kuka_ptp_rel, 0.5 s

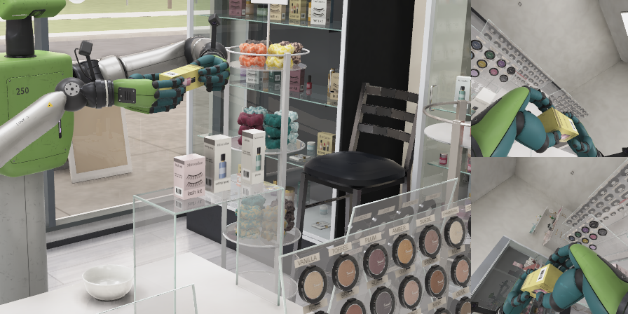R joints 65 35 -50 117 47 -35 127, 532 46 558, 0 100 10, 99 1 -10, 49, tips 15 13 125, 21 77 125, 4 78 125, -12 79 122, -27 80 109. L joints -58 112 70 115 136 -14 60, 533 132 565, 1 -100 -9, -99 -2 11, 34, tips 15 -21 124, 24 -70 126, 6 -71 125, -10 -43 55, -22 -42 51. Camera 1708 -1203 822, -60 76 -25, 78 62 2

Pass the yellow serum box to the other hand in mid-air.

R: PTP_REL {A1 -0.04, A2 -1.21, A3 -0.01, A4 -0.22, A5 -1.09, A6 -0.70, A7 0.43}
R: GRIP(35.3)
R: SET_thumb({thumb_x 0.1, thumb_y 6.9, thumb_z 0.0})
R: SET_index({index_x 0.0, index_y -0.4, index_z 0.1})
R: SET_middle({middle_x 0.0, middle_y -7.6, middle_z 0.0})
R: SET_ring({ring_x 0.0, ring_y -7.7, ring_z 0.0})
R: SET_little({little_x -0.1, little_y -5.3, little_z 0.0})
L: GRIP(19.1)
